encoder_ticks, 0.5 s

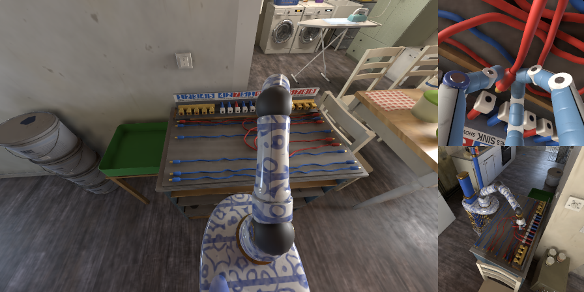R joints 2 47 -26 71 27 56 -126, 659 -160 58, 21 0 -98, -8 100 -2, 11, tips 0 -17 145, 11 8 142, 1 10 140. Torso joints 496. Base. Head -4 53. Camera 15 146 652, 60 -4 -80, -7 -100 0
2067,2581,1754,2859,2357,2682,611,11,0,-17,145,11,8,142,1,10,140,496,0,0,2048,2003,2651

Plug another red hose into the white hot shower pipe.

2066,2580,1756,2860,2358,2677,611,22,0,13,126,-18,-10,117,20,-12,118,496,0,0,2048,2003,2651
